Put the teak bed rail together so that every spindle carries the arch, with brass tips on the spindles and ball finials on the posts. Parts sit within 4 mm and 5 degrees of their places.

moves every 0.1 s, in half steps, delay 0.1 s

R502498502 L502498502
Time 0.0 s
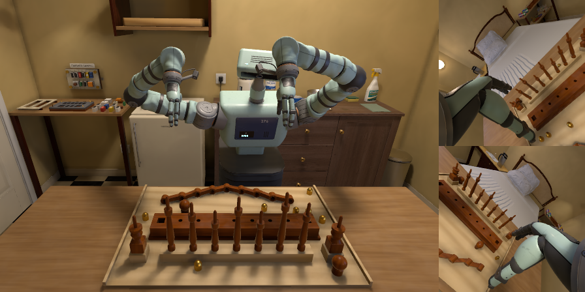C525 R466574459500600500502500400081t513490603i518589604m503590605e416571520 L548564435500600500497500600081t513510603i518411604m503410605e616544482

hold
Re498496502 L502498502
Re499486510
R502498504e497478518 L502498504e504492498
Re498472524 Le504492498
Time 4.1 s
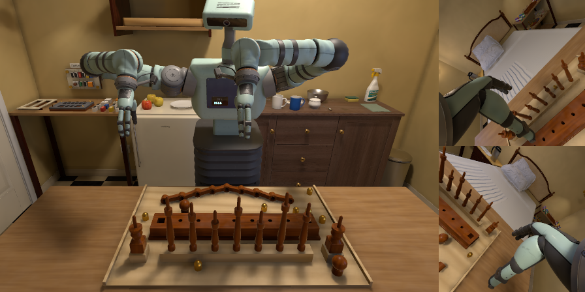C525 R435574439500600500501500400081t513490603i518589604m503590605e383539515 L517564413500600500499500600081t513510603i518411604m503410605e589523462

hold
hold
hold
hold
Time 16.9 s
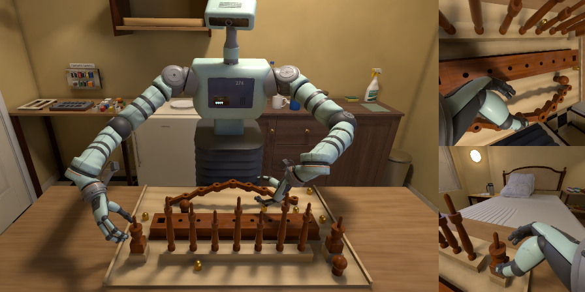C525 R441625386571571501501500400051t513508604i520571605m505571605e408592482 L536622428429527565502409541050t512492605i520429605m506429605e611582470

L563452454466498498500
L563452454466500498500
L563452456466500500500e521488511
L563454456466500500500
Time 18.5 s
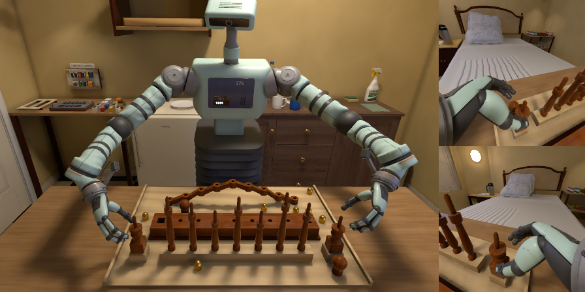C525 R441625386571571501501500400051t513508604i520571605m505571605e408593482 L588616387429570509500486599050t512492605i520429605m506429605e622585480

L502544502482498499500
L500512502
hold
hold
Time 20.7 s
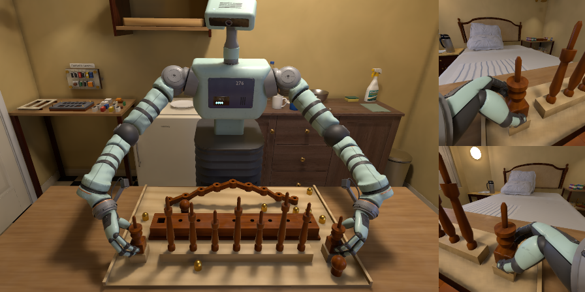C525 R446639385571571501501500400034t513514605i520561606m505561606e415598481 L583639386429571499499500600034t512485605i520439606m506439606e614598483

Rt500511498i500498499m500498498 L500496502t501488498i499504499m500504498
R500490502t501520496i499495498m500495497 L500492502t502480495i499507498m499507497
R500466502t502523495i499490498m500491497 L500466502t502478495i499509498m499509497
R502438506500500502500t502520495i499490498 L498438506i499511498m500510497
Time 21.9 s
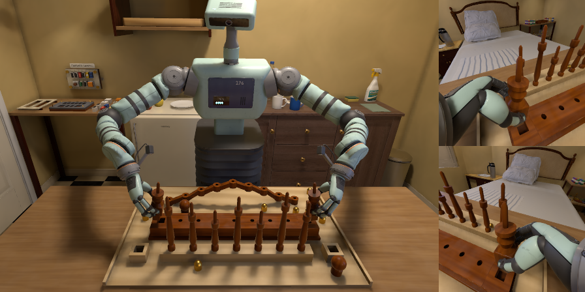C525 R456624407559580511499514401031t513516604i520559605m505559605e396587492 L573624408441580510498486599031t513483604i520440606m506440605e632587494

R500498502
hold
hold
hold
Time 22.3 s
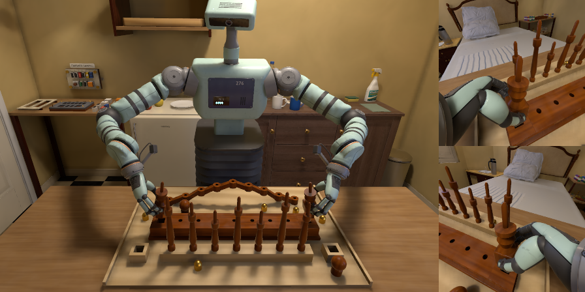C525 R458626410557581514500517401031t513516604i520559605m505559605e396587493 L571626411442581512498483599031t513483604i520440606m506440605e632587494

L500496504
hold
hold
R500506502500500502500 L498506502
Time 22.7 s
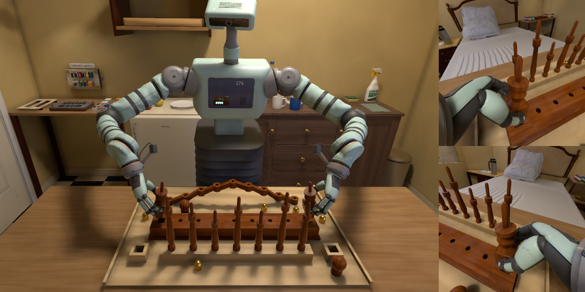C525 R458625410557581514500517401031t513516604i520559605m505559605e396587493 L571625411442581513498483599031t513483604i520440606m506440605e632587494

R502516504500502504500 L498516502500500502500
R502516504 L498518502
R502512502 L498512502
R506506502 L494504500
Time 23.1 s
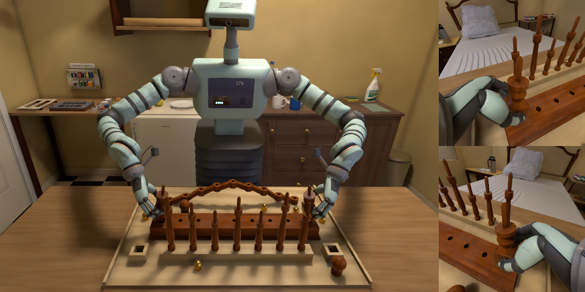C525 R458628410556582513499517401031t513516604i520559605m505559605e397588493 L571628411442580513498483599031t513483604i520440606m506440605e631589495

R510500499 L490500501
R508496497 L494498496
R502496496498500498500 L498496496
R496498502492500493500 L502498502492500506500
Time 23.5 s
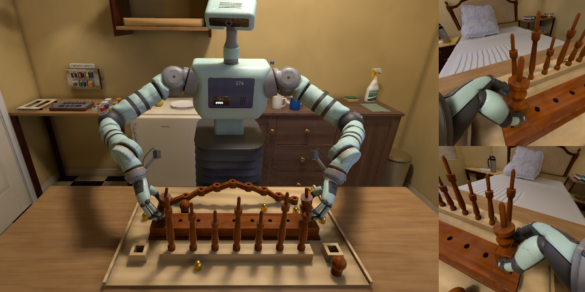C525 R459630410556582513499517401031t513516604i520559605m505559605e398589492 L569630411442580513498483599031t513483604i520440606m506440605e630590494

R493500508485500485500 L506498508485500515500
R491500511483500481500 L511500511481500517500
R489502511483500483500 L511502511481500517500
R491502509485500485500 L509502509485500515500
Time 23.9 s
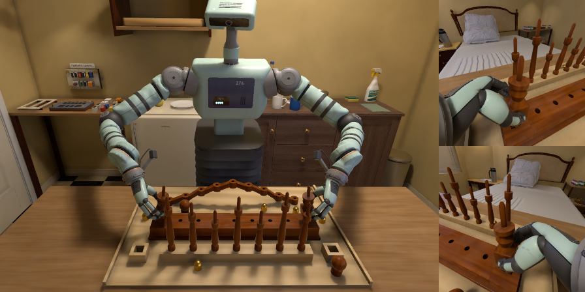C525 R458630411564577506500508400031t514516605i520559605m505559605e396592497 L570630411435576506499492600031t513484604i520440606m506441605e632593499

R492502506489500489500 L508502507489500511500
R494502506494500494500 L506502508
R496502506 L504502506
R498502504t500521495i499490498m500491497 L502502502
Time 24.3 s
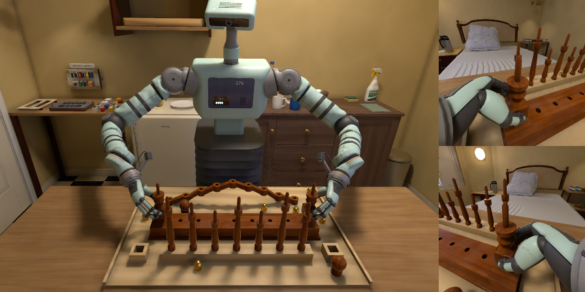C525 R457631412570572500500500400031t514516605i520559605m505559605e396596502 L572631413429570500500500600031t513484604i520440606m506440605e632597504

R500502502 L500502502
L498500502
R502498502
hold
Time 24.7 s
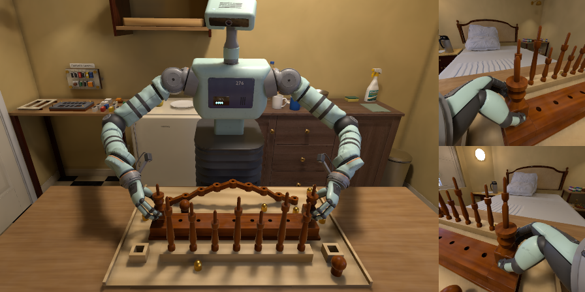C525 R456632412570572500500500400031t512516604i520559605m505559605e396596503 L572632413429570500500500600031t513484604i520440606m506440605e632597504

hold
hold
hold
R498498500
hold
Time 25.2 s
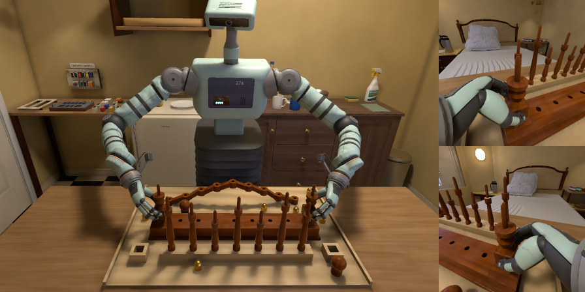C525 R457632412570572500500500400031t512516604i520559605m505559605e396596503 L572632413429570500500500600031t513484604i520440606m506440605e632597504

hold
R500512502 L500512502
R500526502t501516497i499492499m500493498 L500526502t500484497i499508498m499507498
R500522502t500505499i500497499m500498499 L500522502t500495499i500503499m500502499
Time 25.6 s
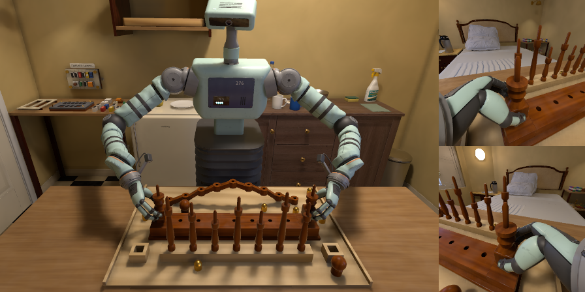C525 R457633412570572500500500400031t513516604i520559605m505559605e396597503 L572633413429570500500500600031t513484604i520440606m506440605e631598504

R500510502t500499500i500501500m500501500 L500510502t500501500i500499500m500499500
Rt500499500m500501500 L500502502m500499500
R500500502t500499500i500502500m500502500 Lt500501500i500498500m500498500
Rt500498500i500502500m500502500 Lt500502500i500498500m500498500
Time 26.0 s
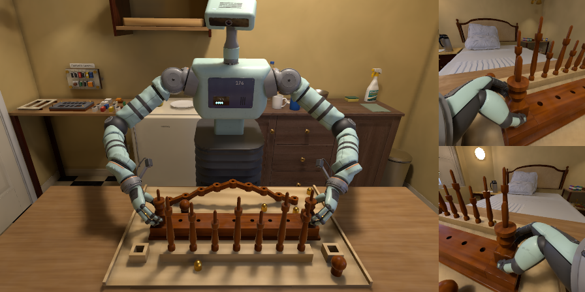C525 R456637412570572500500500400034t513514605i520561605m506561605e398599503 L572637413429570500500500600034t513486604i520439606m506439605e630600505

Rt500496500i500505500m500505500 Lt500504500i500494500m500495500
Rt500497500 Li500495500
Rt500499500 Lt500501500i500497500
R490480503t500505500i499497500m500497500 L510478501t500495500i500503500m500502500
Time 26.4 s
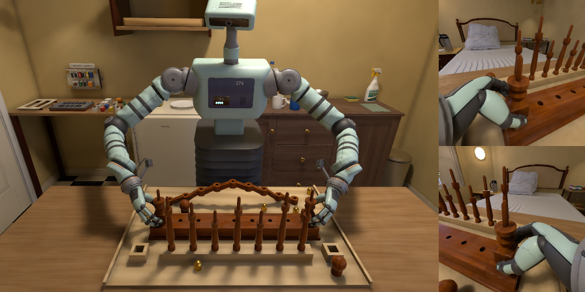C525 R457637412570572500500500400042t513511605i520565605m506565605e398599503 L572637413429570500500500600042t513489605i520434606m506434605e630600505

R472454502t501512499i499494500m500494499 L528448502t500488499i499507499m500506499
R470428500498496506500t500503500i500499500m500499500 L530426502497504490500t500498500i500501500m500501500
R484410497497492518500t500501500i500501500m500501500 L518416501496510476500t500499500i500501500m500501500
R500402494496488526500 L506414494496512468500t500503500i500499500m500499500
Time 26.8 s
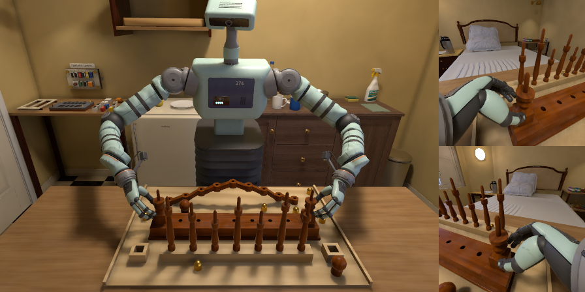C525 R453631412569572500501500400033t513516604i520561605m506562605e394593503 L576630413430571500500500600032t513482604i520438605m506437605e634593505

R509402489496488528500 L499414488494514466500
R521404481494488528500 L493416482494514466500
R534410472494486528500 L484422473494514466500
R550422467496486530500 L472434462494516466500
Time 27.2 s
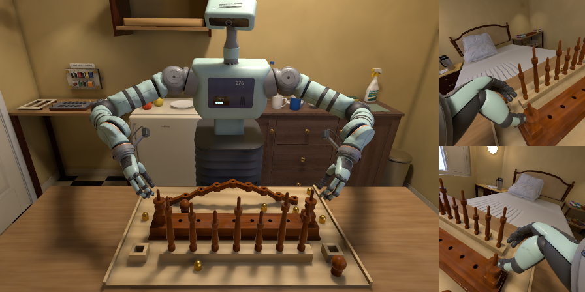C525 R453608409551586503510497401035t513516605i520563605m506564605e391579495 L577610410451587502511503599035t513485604i520437605m506437605e637579497

R562436460494486530500 L459450451496514466500
R571450453494488528500 L452466443496514466500
R577462451494488528500 L448480439494514466500
R579478451494488528500 L446492441492514466500
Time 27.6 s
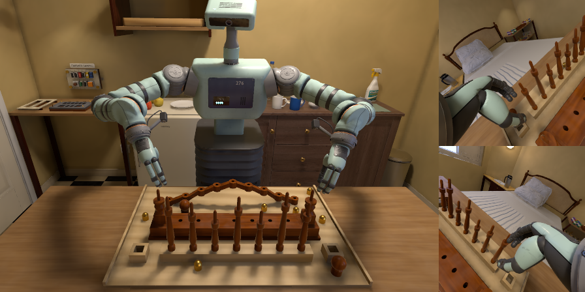C525 R466595399530595504522497402035t513516605i520563605m506564605e402570477 L570599399476597503523502597035t513485604i520437605m506437605e627572480

R581496451494486528500 L448504445492514468500
R570518460494488526500 L461508460494510476500
R549544475494490524500 L481504485497504488500
R525544488495492518500
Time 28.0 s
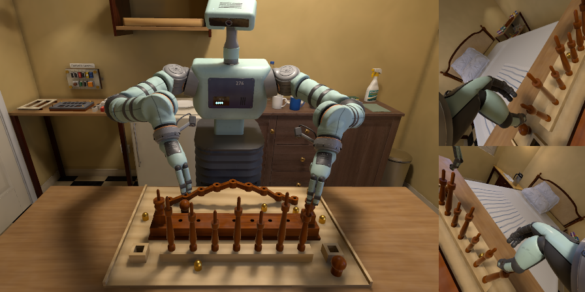C525 R481594388508600502531500405035t513516605i520563605m506564605e421566463 L560600387498600501533500594035t513485604i520437605m506437605e612569467

R510522499497496508500
hold
L498498502
hold
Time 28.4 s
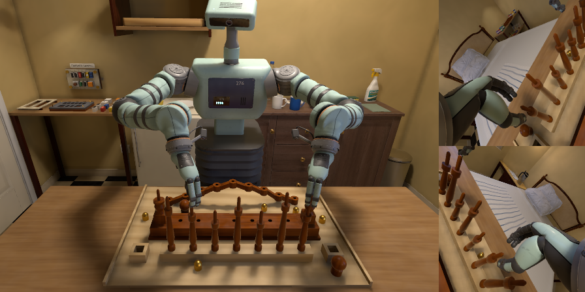C525 R485600386500600500535500406035t513516605i520563605m506564605e426569461 L560600387500600500533500594035t513485604i520437605m506437605e612569467

hold
hold
L500498502
hold
L500498502
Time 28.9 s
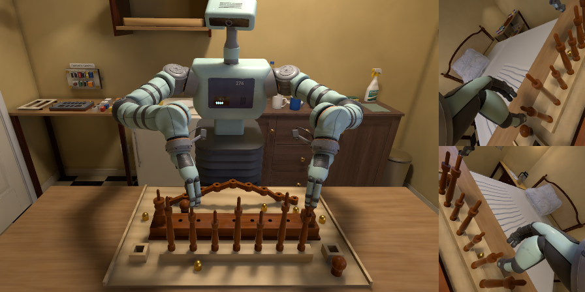C525 R485601386500600500535500406035t513516605i520563605m506564605e425569461 L560601386500600500533500594035t513485604i520437605m506437605e612569467

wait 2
R500516502 L500496502
R500536500
R500548500
R500552502t500503500i500497500m500497500
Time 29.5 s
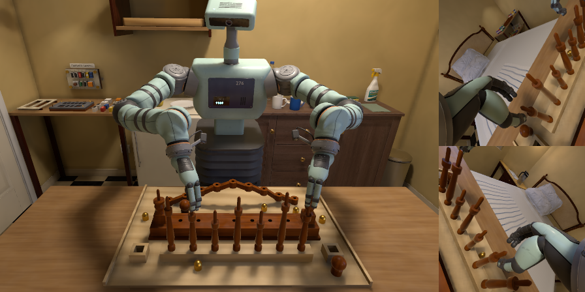C525 R485605386500600500535500406035t513516605i520563605m506564605e426571461 L560601386500600500533500594035t513485604i520437605m506437605e612570467

R498540504t500505500i500495500m500495500
R498524504i500495500m500495500
Rt500505500i500495500m500495500
R500500502t500504500i500495500m500495500
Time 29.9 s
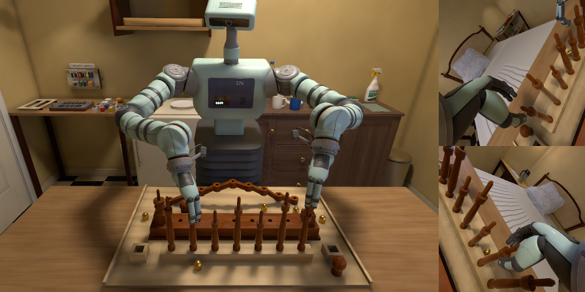C525 R484614386500600500535500406029t513519605i520560605m506560605e426576462 L560601386500600500533500594035t513485604i520437605m506437605e612570467

Rt500504500i500494500m500495500
Rt499504500i500494500m500495500
Rt499504500i500494500m500495500
Rt500499500i500499500m500495500
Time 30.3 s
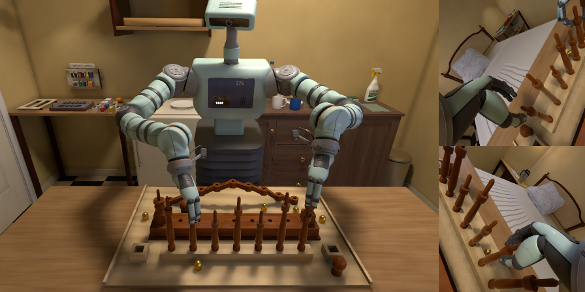C525 R485615386500600500535500406017t513523605i520553606m506554605e426576462 L560601386500600500533500594035t513485604i520437605m506437605e612570467

Rt501503499i500497499m500499499
R498492502t501509498i499496499m500498499
R500470502t501513496i499495498m500497498
R501446508t501512497
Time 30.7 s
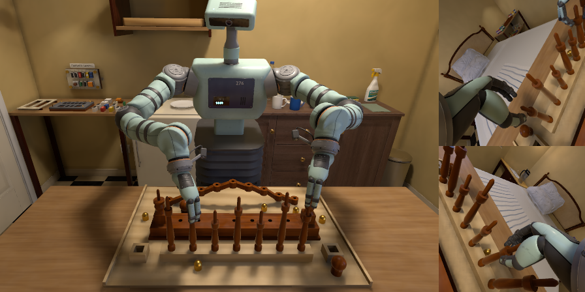C525 R484614386500600500535500406016t513523605i520552606m506552605e426576462 L560601386500600500533500594035t513485604i520437605m506437605e612570467

R502440536i499493498m499495498
R508446564
R507472572t501512497
R506496564
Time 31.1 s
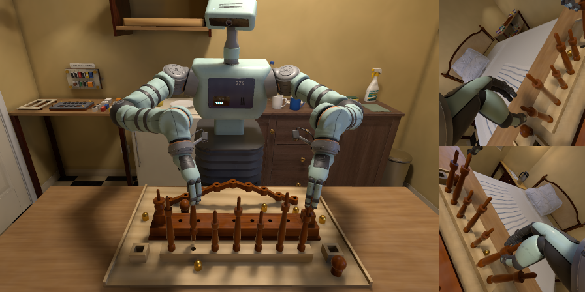C525 R485603392500600500535500406014t513525604i520552606m505552605e422571463 L560601386500600500533500594035t513485604i520437605m506437605e612570467

R504504538
R501502514
hold
hold
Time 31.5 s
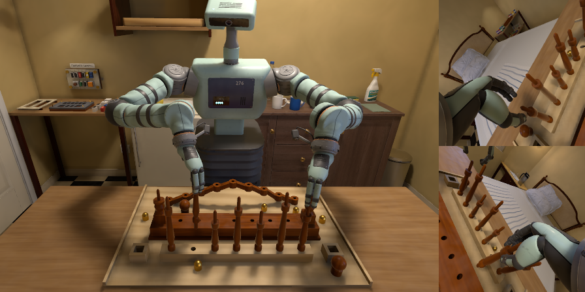C525 R486603401500600500535500406014t512525605i520551606m505552605e418571465 L560601386500600500533500594035t513485604i520437605m506437605e611570467

R502498536
R506500564
R506502558
R502504536
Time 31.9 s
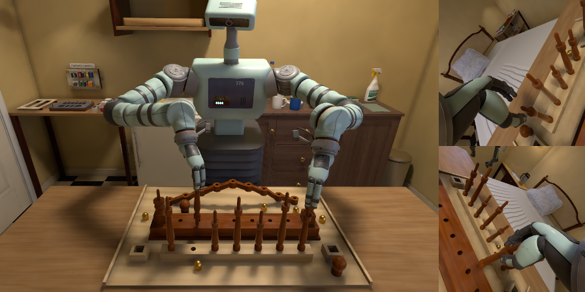C525 R487604407500600500535500406014t512525605i520551606m505552605e415571467 L560601386500600500533500594035t513485604i520437605m506437605e612570467

R501510518
R500512506
R500506502
R500500502
